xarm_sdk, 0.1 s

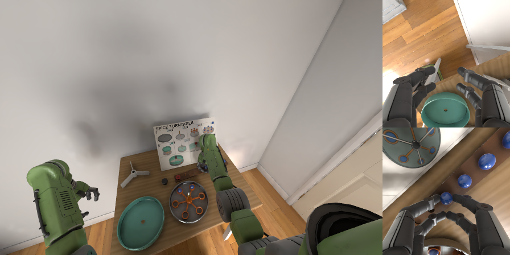R 583 -206 25, 0 0 -100, -55 -84 0, 20, tips 18 -17 146, 18 19 146, -18 6 142, -18 -7 142. L 450 396 119, 0 0 -100, 94 -34 0, 42, tips 19 29 146, 18 -29 146, -18 -29 146, -18 29 146. Base. Camera 118 -17 754, 77 -16 -61, -20 -98 0
right.set_servo_cartesian([583.3, -205.9, 25.3, 179.8, -0.2, -33.1])
right.set_gripper_position(135)
right.move_thumb(18.4, -17.4, 145.8)
right.move_index(18.4, 18.5, 145.9)
right.move_middle(-18.4, 6.2, 141.8)
right.move_ring(-18.4, -7.0, 142.1)
left.set_servo_cartesian([450.2, 396.1, 118.7, -179.8, 0.3, 70.3])
left.set_gripper_position(283)
left.move_thumb(18.7, 28.9, 146.4)
left.move_index(18.4, -29.1, 146.3)
left.move_middle(-18.4, -29.0, 146.4)
left.move_ring(-18.4, 29.3, 146.4)
base.move(0.0, 0.0, 0.0)

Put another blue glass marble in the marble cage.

right.set_servo_cartesian([579.6, -204.5, 40.5, 179.8, -0.1, -34.6])
right.set_gripper_position(35)
right.move_thumb(18.4, -12.7, 144.1)
right.move_index(18.4, 11.5, 143.9)
right.move_middle(-18.4, 10.2, 143.8)
right.move_ring(-18.4, -11.0, 144.1)
left.set_servo_cartesian([450.3, 396.1, 118.6, -179.8, 0.3, 70.3])
left.set_gripper_position(287)
left.move_thumb(18.7, 29.1, 146.5)
left.move_index(18.4, -29.7, 146.5)
left.move_middle(-18.4, -29.4, 146.4)
left.move_ring(-18.4, 29.7, 146.4)
